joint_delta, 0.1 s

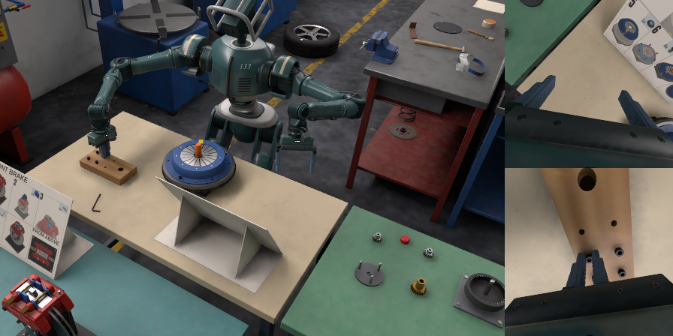R joints 79 53 -84 74 -96 85 -60, 536 -376 51, 0 0 -100, 99 -16 0, 12. L joints 89 76 -73 109 -106 91 54, 477 415 218, 39 17 -91, 40 -92 0, 110. Torso joints 400. Base. Camera 1747 732 1277, -72 -27 -63, -39 92 5

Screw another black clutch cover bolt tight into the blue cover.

R516504505508504520503488 L500501500501500499500500 B500500500
